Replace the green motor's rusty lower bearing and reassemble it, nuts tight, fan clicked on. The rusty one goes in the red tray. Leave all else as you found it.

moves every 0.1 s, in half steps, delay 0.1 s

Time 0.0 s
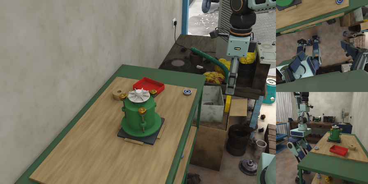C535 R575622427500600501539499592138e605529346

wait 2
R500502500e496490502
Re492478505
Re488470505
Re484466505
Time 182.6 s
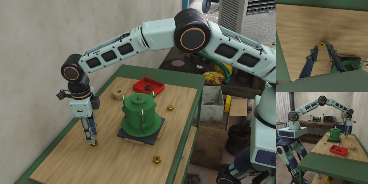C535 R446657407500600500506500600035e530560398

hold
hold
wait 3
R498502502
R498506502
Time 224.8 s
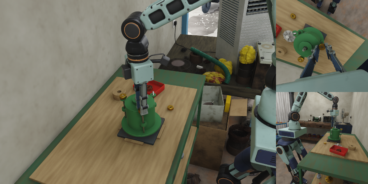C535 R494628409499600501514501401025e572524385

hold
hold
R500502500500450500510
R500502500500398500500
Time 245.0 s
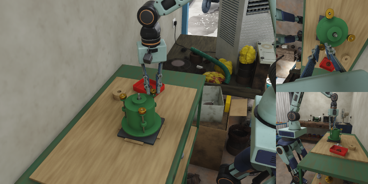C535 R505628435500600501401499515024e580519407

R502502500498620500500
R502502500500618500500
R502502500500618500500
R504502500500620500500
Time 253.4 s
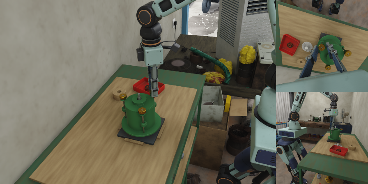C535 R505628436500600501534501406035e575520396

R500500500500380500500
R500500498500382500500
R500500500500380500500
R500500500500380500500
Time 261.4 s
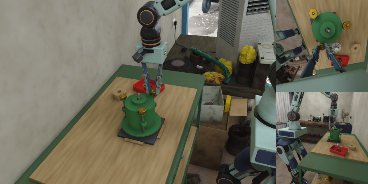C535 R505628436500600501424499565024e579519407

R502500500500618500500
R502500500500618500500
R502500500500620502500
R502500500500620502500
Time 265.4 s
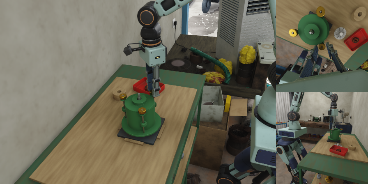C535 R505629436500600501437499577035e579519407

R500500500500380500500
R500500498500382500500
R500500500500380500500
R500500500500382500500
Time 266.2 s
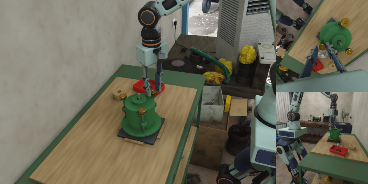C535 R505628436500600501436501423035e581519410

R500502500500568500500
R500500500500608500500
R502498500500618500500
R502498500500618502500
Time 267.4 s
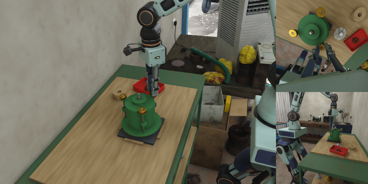C535 R505629436500600501497499600024e579519405

R502500500500616500500
R502500500500616500500
R502500500500616500500
R502500500500616500500
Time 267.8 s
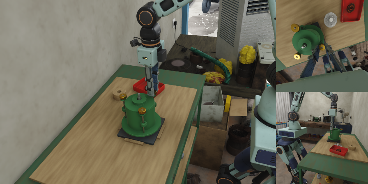C535 R505629436500600501567499574024e577520403

R502500500500616502500
R502500500500616502500
R502500500500616500500e495502480
R502500500500618500500
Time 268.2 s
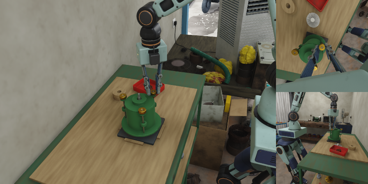C535 R505629436500600501599500485024e576520400

R500500500500616500500
R500500500500618500500
R500500500500610500500
R500500500500572500500
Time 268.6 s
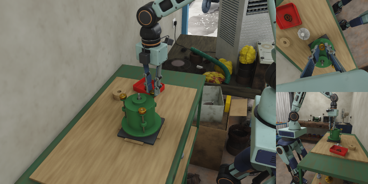C535 R505629436500600501563501422024e575521397

hold
hold
hold
R500500500500504500510
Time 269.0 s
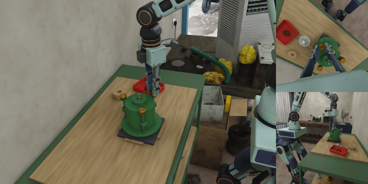C535 R505629436500600501546501411025e575521396

hold
hold
hold
R500498500500488500500
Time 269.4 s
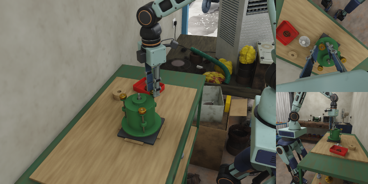C535 R505629436500600501545501411035e575521396

R500496500500466500500
R500490500500436500500
R500484500500408500500
R500476498500392500500
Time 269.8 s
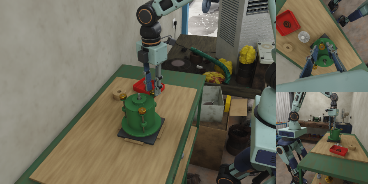C535 R505626436500600501585501447035e577520398

R500468498500390500500
R498466496500388500500
R495470492500388500500
R495474488500388500500
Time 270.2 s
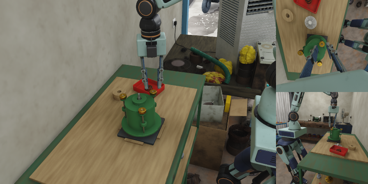C535 R505620435499600501598500519035e581518401

R495480482500388500500
R492486476500388500500
R486490469500386498500
R483494463500390498500
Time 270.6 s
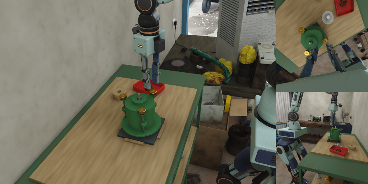C535 R503616430500600501551500586035e582518402

R483498461500390500500
R485498459500388500500
R485498457500388500500
R483500457500388500500
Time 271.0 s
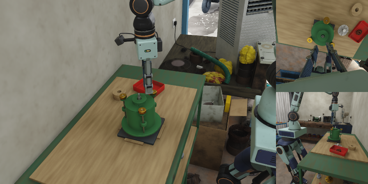C535 R499616419500600501460499591035e581518402

R483502459500388500500
R485504463500386500500e489504493
R488506467500388500500
R488510473500388500500
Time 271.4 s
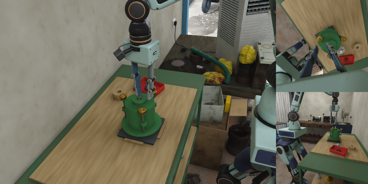C535 R496617412499600501408499540035e579519401

R491514483500388498500
R495518488500386498500
R497518492500388500500
R498520494500388500500
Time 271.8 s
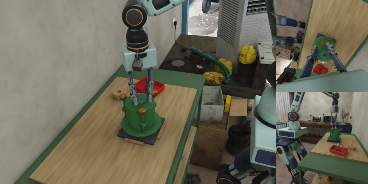C535 R494621409500600501414500449035e577520402

R498520496500386500500
R500522498500400500500
R502520500500422500500
R500520500500452500500
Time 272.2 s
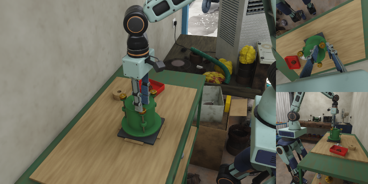C535 R494625409499600501460501408035e576520404

R498520500500480500500
R500516500
R500512500500500500500
R500506500
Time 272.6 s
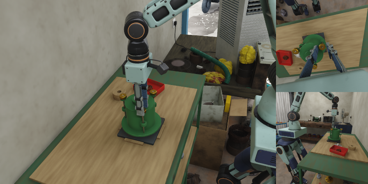C535 R494628409499600501469501405035e574521405

hold
hold
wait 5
R500500500500548500478
R500500500498596500500
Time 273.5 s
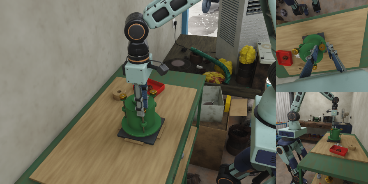C535 R494629409499600501465501406035e574521404

R500500498498614500500
R500500502500618500500e499500480
R500500502500616500500
R500500502502618500500
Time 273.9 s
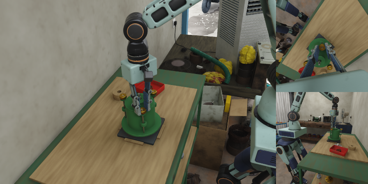C535 R494629408500600500403500475026e574521401

R502500502502618500500
R502500502500618500500
R504500502500616502500
R504500502502616500500
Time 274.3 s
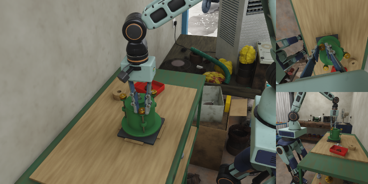C535 R493629408500600500413500550025e574521399

R504500502502616500500
R504500500500618500500
R506500500500618500500e499502480
R506500500500616500500
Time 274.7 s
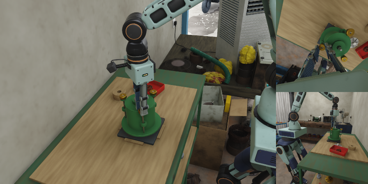C535 R493629409499600501494499600025e573521395

R506500498500616498500
R506502498500616498500
R506502498500616498500
R506502496500618500500
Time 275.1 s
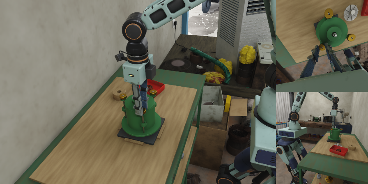C535 R493629409499600501563500577026e573522392

R504502498500620500500
R500502500498618500500e494506474
R500502502498618500500
R502502502500618500500
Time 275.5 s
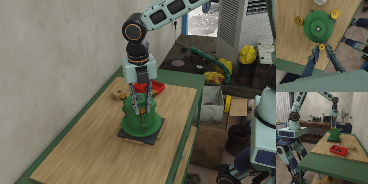C535 R494629408499600500600501501024e572523387

R502502502500620498500
R504502502500612498500
R504502500500574500500
R504502498500528500500
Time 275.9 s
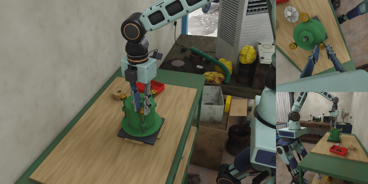C535 R494629409499600501568501426026e572524384

R504502498500506498500
hold
R504502498500506498500
R502502498500532498500
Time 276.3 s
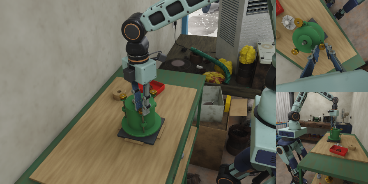C535 R494629409499600501564501423026e572524383

R500502500500556498500
R500502500500544500500
hold
hold
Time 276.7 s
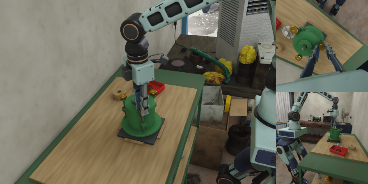C535 R493629409499600501541501409024e571525381

R502500500500502500500
hold
hold
R500500500500534500500
R500500500500562500500e492508476
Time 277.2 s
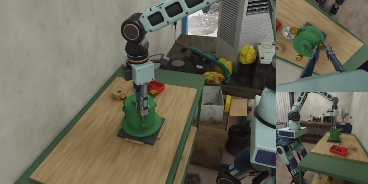C535 R494629409499600501533501406024e571525381

R500500500500548500500
hold
R500500500500506500500
hold
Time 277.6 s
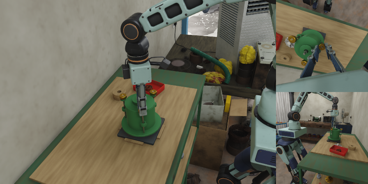C535 R494629409499600501514501401025e570526378

R500500500500504500510
hold
hold
hold
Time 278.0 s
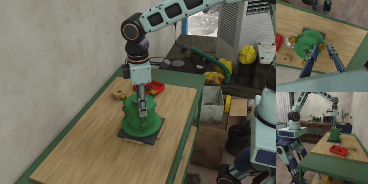C535 R494629409499600501512501401035e570526378

R500500500500496500500
R500498500500478500500
R500494500500454500500
R500488500500426500500
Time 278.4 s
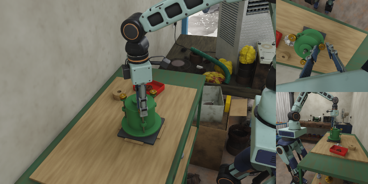C535 R494628409499600501529501404035e571525380

R500482500500402500500
R500474502500394500500
R498468502500392500500
R496468504500392500500
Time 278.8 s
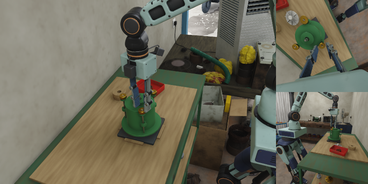C535 R493622409499600501592501461035e574522386

R496470506500394500500
R493476509500394500500
R491482513500392500500
R485488519500392498500
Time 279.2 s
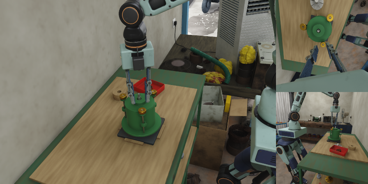C535 R492618411499600501595501530035e575521391

R482490523500392498500
R476494528500392500500
R474496532500394500500e477512514
R472498536500392500500e473512516
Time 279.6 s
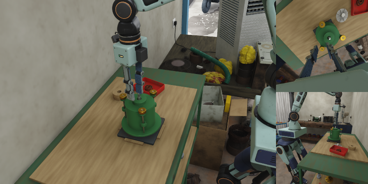C535 R486616418500600501534499594035e570523395

R472500534500392500500e473512520
R472500536500394500500
R472502534500392500500
R476502532500394500500
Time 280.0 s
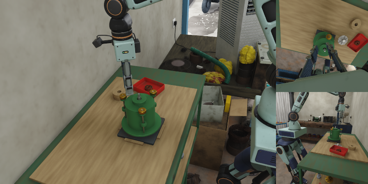C535 R481616425500600501465500594035e564526400

R480504527500394500500
R483504521500392502500
R487508517500392502500
R491512511500394500500
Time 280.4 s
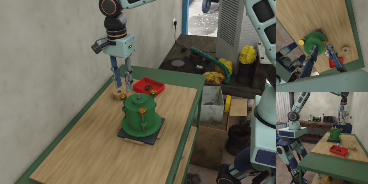C535 R478617430500600500408499539035e561528406

R493516509500392500500
R494518506500392500500
R498520504500392500500
R498522502500392500500e499502512
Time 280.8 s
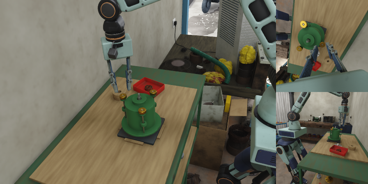C535 R477621431500600500408500460035e560529411

R498520500500396500500
R500518500500414500500
R500520502500438500500
R500520500500466500500
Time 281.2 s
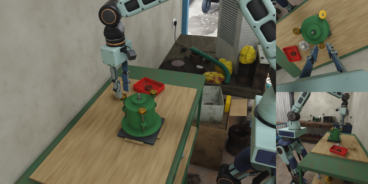C535 R476626432500600501453500412035e559530414

R500518500
R500512500
R500508500
hold
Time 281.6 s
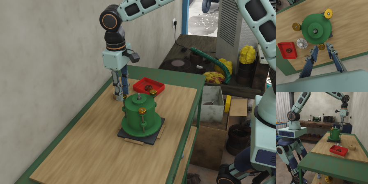C535 R476629432500600501454500411035e558530415

hold
hold
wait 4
R500500502500548502478
R502500504500598502500
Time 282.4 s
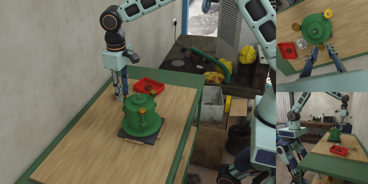C535 R476629432499600500442500418035e559530414

R502500502500614500500
R500500500500616500500
R500502502500618500500
R502502500500616500500e492504472
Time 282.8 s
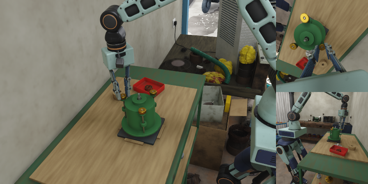C535 R476629432499600501400499491024e558530410

R502502500500616500500
R502502500500616500500
R502502500500616500500
R504502500500616500500
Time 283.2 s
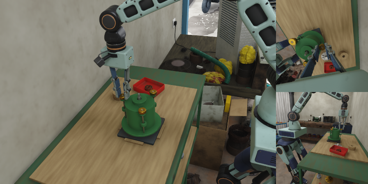C535 R476629432499600501430499571024e556531404

R504502500500616500500
R504502500500616500500e492504470
R504502500500616500500
R504502498500616500500
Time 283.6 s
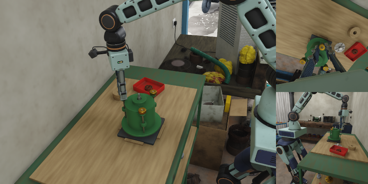C535 R476629432499600501499499600024e555532399

R504502498500616500500
R504502498498616500500
R504502496498616500500
R504502496498616498500e488514469
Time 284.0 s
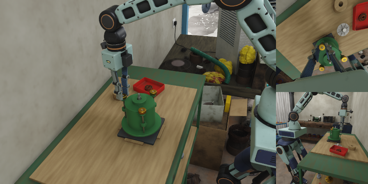C535 R476629432499600501576500565024e553533394

R504502496498614498500
R504502496498616500500
R502502496500616500500
R502502494500616498500
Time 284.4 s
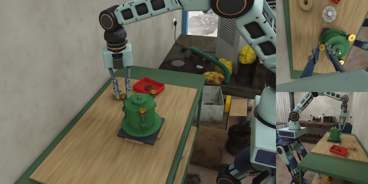C535 R476629433499600501599501484024e551536388

R502502496498618498500e484522467
R502504496498612500500
R502504498500572500500
hold
